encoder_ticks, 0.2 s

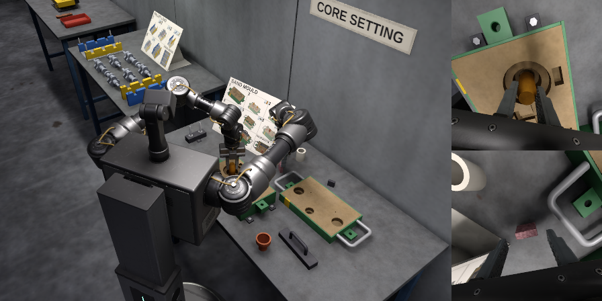R joints 103 19 -125 71 -64 21 22, 633 -249 70, 0 0 -100, -86 -51 0, 64. L joints 106 -12 -111 87 -67 16 39, 469 -68 95, 0 0 -100, 50 -87 0, 29. Torso joints 733. Base. Camera -718 -608 1269, 69 33 -64, 42 -91 -1
3219,2263,625,2852,1316,2289,2299,64,3249,1916,790,3033,1284,2235,2488,29,733,0,0,2048

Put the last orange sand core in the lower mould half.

3219,2263,625,2853,1316,2289,2299,64,3248,1915,789,3032,1284,2235,2487,16,733,0,0,2048
